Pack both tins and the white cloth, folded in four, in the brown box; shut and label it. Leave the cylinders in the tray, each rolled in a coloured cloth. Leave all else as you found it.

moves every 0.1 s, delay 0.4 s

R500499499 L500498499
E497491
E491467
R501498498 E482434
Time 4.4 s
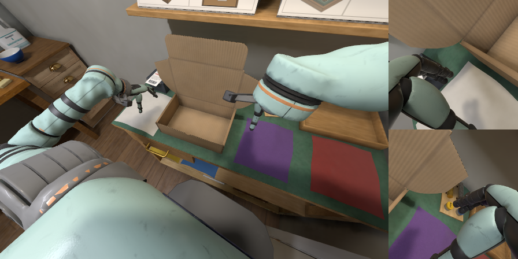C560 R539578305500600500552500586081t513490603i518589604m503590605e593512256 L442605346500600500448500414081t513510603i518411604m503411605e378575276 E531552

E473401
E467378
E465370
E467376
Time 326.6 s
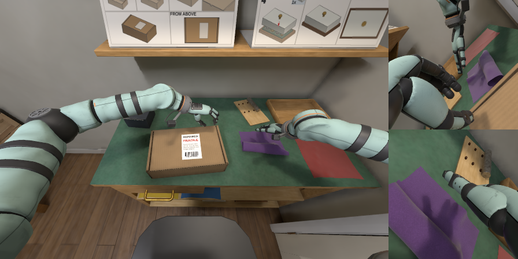C553 R580619326500599486503514599041t564556583i520604597m504615599e630556256 L515601335539592502408539496028t512481604i518440605m503440605e414564299 E500543

Rt493495498
hold
hold
hold
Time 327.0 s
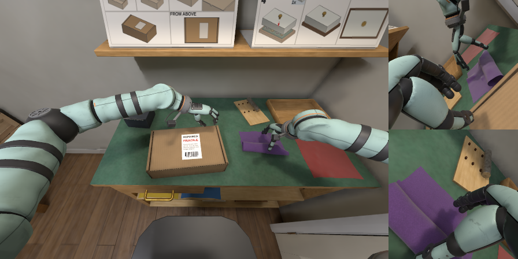C553 R580619326500599486503514599081t518493604i518589604m504590605e630556256 L515601335539592502408539496028t512481604i518440605m503440605e414564299 E500543

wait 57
R499499500499500500500t499503501i500497501m499496500
R499501501498500500500t499509501i500494501m499497500
R498503502497500500500i500492501m500494500
R498503502497500500500t500510501i500491500m500492500
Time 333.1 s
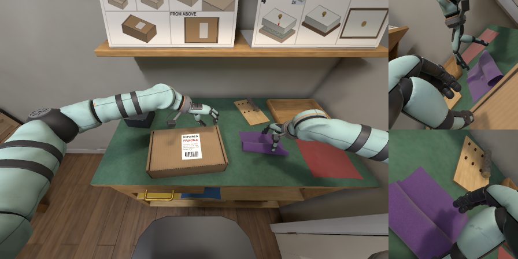C553 R580619326500599486503514599081t513490603i518589604m504590605e630556256 L515601335539592502408539496028t512481604i518440605m503440605e414564299 E500543

R499503502497500500500t500507500i500490500m500488500
R498504502497500500500t500509500i500494500m500488500
R499505501497500500500i500491500m500488500
R499507501496500500500t500506500i500495500m500489500
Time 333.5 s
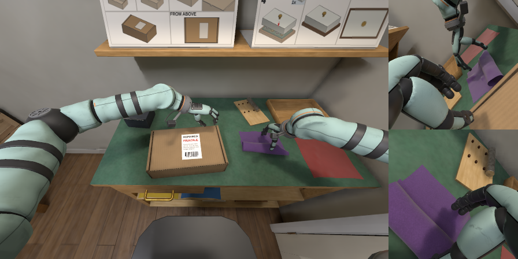C553 R580621327499598482503518598071t512499604i518580605m503584605e629557258 L515601335539592502408539496028t512481604i518440605m503440605e414564299 E500543

R499508501497500500500t500506500i500495500m500495500
R499509499498500500500t500505500i500495500m500496500
R499510498t500505500i500495500m500498500
R499509499499500500500i500498500
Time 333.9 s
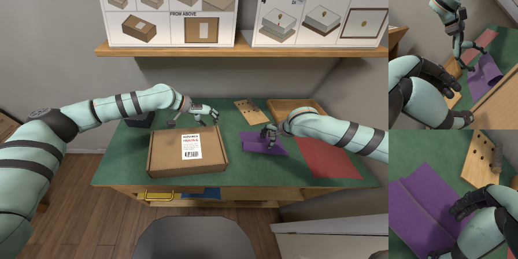C553 R580624328499597477503523597050t512507604i518571605m503569605e628560260 L515600335539592502408539496028t512481604i518440605m503440605e414564299 E500543

R500507499t501509499i500495499m500496499
R499504499t500501500i500499500m500499500
R499501499t501507500i500494500m500497500
Rt500497501i500501501m500501501
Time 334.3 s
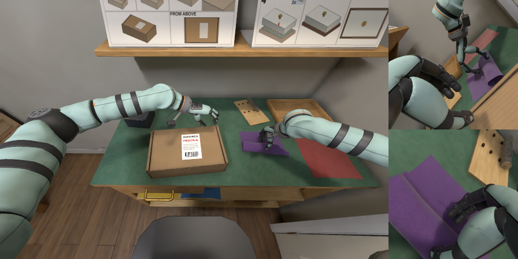C553 R580629328499597474503526597041t512512604i518566605m503565605e627563261 L515600335539592502408539496028t512481604i518440605m503440605e414564299 E500543

Ri500501500
Rm500502500
hold
hold
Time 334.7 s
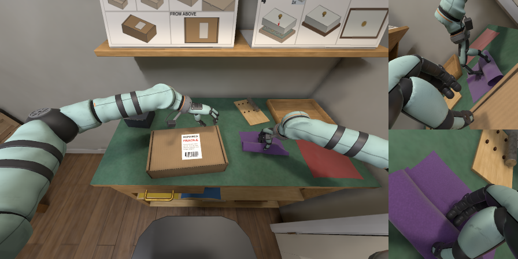C553 R580631328499597474503526597032t513518604i518562605m503563605e627564261 L515601335539592502408539496028t512481604i518440605m503440605e414564299 E500543

Rt500504500i500497500m500497500
Rt500506500i500495500m500495500
Rt500506500
Rt500506500i500495500m500495500
Rt500505500i500495500m500495500
Rt500505500m500495500
